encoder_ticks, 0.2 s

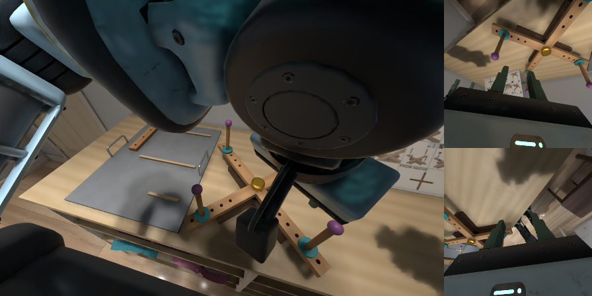R joints 122 76 -73 109 113 -111 -93, 393 -393 230, -16 18 -97, -73 -68 0, 56. L joints 143 12 -80 119 95 -81 -110, 350 -69 287, 33 -30 -90, 66 75 -1, 40. Torso joints 399. Base. Head 14 43. Camera 198 20 488, 71 17 -68, 24 -97 0
3432,2916,1215,3289,3331,789,986,56,3674,2182,1138,3407,3126,1131,801,40,399,0,0,2048,2205,2536

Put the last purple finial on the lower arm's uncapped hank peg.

3432,2916,1215,3289,3331,789,986,56,3667,2272,1127,3428,3173,1102,760,40,399,0,0,2048,2203,2534
